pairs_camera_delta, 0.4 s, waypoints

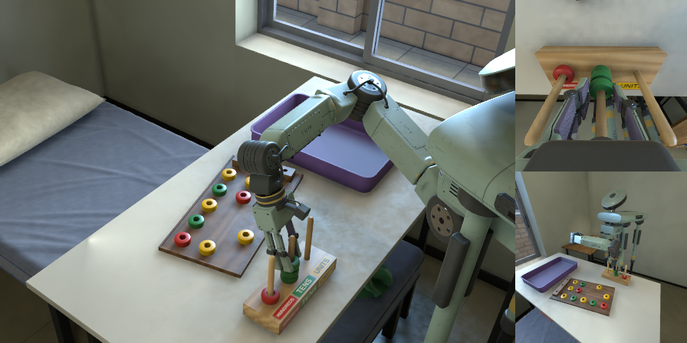R 68 185 1336, 26 87 42, 58 -49 65, 39. Base. Camera 1065, 2 -79 -61

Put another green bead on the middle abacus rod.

position x=+0 y=+3 z=+3 rotation rx=+0.0 ry=-0.1 rz=+0.2 grip=-9 | base forward=+0 left=+0 turn_left=+0.0
